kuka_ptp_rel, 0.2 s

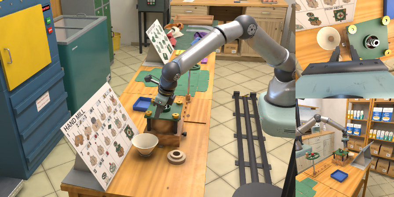R joints -36 45 2 72 -22 58 57, 602 345 187, 26 -17 -95, -17 -98 12, 33. Torso joints 575. Base. Camera 382 1473 851, 20 -87 -46, -98 -22 -2

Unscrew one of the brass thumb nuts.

PTP_REL {A1 2.49, A2 -1.76, A3 -2.31, A4 0.72, A5 6.27, A6 0.33, A7 11.61}
GRIP(34.8)
